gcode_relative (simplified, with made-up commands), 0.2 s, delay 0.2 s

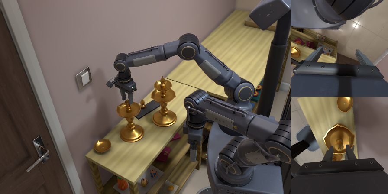R 599 -120 1024, 0 0 -100, 88 -48 0, 40. L 221 200 1102, 0 0 -100, 0 100 0, 110. Base. Camera 156 971 1970, 24 -74 -62, -97 -24 -7

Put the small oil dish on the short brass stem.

T1 G91 G1 X2.9 Y7.4 Z1.3 A0.5 B1.1 C7.8 S39.7
